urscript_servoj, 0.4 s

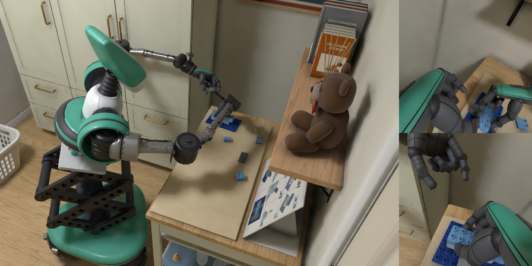R joints 101 12 -77 62 105 -59 -2, 621 116 53, -34 29 -89, 61 79 3, 14, tips 17 27 124, 16 66 125, 7 46 62, -10 42 56, -22 42 51. L joints 94 81 -73 117 83 -30 74, 609 201 131, 21 -80 -57, -97 -26 1, 35, tips 15 -12 124, 15 -81 125, 6 -44 74, -10 -40 66, -21 -39 60. Torso joints 93. Base. Camera 219 -1162 1057, 18 74 -65, 98 -20 5
servoj([1.7706, 0.2170, -1.3391, 1.0877, 1.8385, -1.0274, -0.0413]) # right
rq_move(217) # right
set_thumb([0.017, 0.027, 0.124]) # right
set_index([0.016, 0.066, 0.125]) # right
set_middle([0.007, 0.046, 0.062]) # right
set_ring([-0.010, 0.042, 0.056]) # right
set_little([-0.022, 0.042, 0.051]) # right
servoj([1.6462, 1.4054, -1.2655, 2.0349, 1.4559, -0.5308, 1.2843]) # left
rq_move(162) # left
set_thumb([0.015, -0.012, 0.124]) # left
set_index([0.015, -0.081, 0.125]) # left
set_middle([0.006, -0.044, 0.074]) # left
set_ring([-0.010, -0.040, 0.066]) # left
set_little([-0.021, -0.039, 0.060]) # left
set_torso([0.093])
set_base([0.000, 0.000, 0.0000])

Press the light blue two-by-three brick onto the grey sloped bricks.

servoj([1.7445, 0.2151, -1.3461, 1.0835, 1.8246, -1.0080, -0.0587]) # right
rq_move(255) # right
set_thumb([0.020, 0.067, 0.105]) # right
set_index([0.023, 0.026, 0.104]) # right
set_middle([0.007, 0.045, 0.063]) # right
set_ring([-0.010, 0.043, 0.056]) # right
servoj([1.6475, 1.3999, -1.2644, 2.0257, 1.4640, -0.5331, 1.2761]) # left
rq_move(161) # left
set_ring([-0.010, -0.040, 0.067]) # left
set_torso([0.092])
